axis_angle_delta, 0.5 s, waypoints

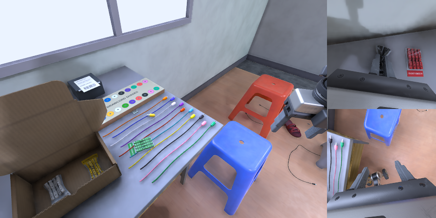R 390 -328 151, 13 -3 -99, -21 -98 0, 74. L 531 662 17, 61 25 -75, 37 -93 0, 11. Base. Head 2 43. Camera 122 3 464, 73 3 -68, 4 -100 0

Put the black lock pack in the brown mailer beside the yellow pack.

right position: 0.0 0.0 0.0
left position: -2.2 -1.0 5.1; rotation: -0.19 0.91 0.38 1.4; gripper: 0.8
base: 0.0 0.0 0.0
